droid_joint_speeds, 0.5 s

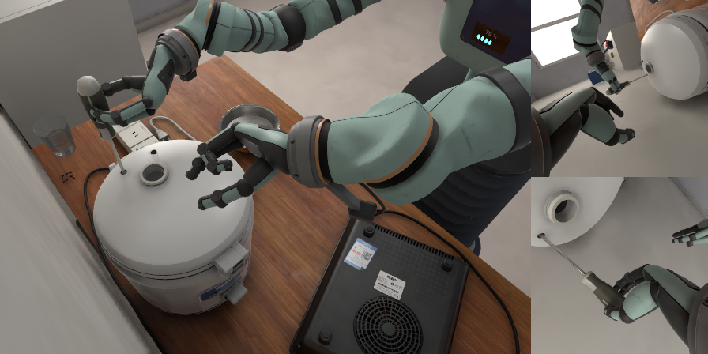R joints 57 35 -10 83 39 -47 -60, 742 -266 394, 90 -42 -8, 42 91 -2, 23, tips 13 20 104, 20 56 106, 5 56 105. L joints 127 24 -137 47 36 37 19, 723 -46 427, 85 -25 -47, 28 96 0, 15, tips 13 -20 104, 13 -59 105, 5 -37 62. Torso joints 243. Camera 834 185 778, -39 -45 -80, -76 65 1

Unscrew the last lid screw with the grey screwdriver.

[0.10, 0.39, -0.26, -0.36, 1.91, 0.27, -1.53, 0.89, 0.000, 0.000, 0.000, 0.000, 0.000, 0.000, 0.000, 0.000, 0.000, 0.00, 0.00, 0.00, -0.01, 0.00, 0.01, 0.00, 0.81, 0.000, 0.000, 0.000, 0.000, 0.000, 0.000, 0.000, 0.000, 0.000, 0.000]
